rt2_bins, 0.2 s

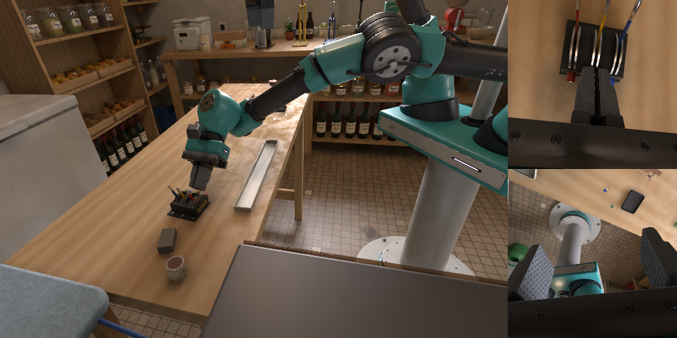R 586 -295 322, 0 0 -100, 0 -100 0, 94. L 879 16 35, 49 54 -68, 74 -68 -1, 2. Camera 909 577 406, -24 -81 -53, -94 33 -8

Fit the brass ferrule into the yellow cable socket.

0 128 128 128 128 128 128 0 129 130 128 128 128 128 255
